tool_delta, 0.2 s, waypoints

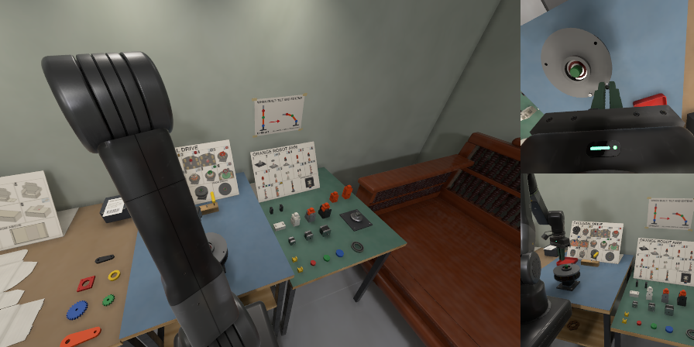R -251 591 446, 0 100 0, -100 0 -7, 7. Base. Camera 740, 0 58 81, 100 0 0

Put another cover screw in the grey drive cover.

R546491496500501500493 B500500500
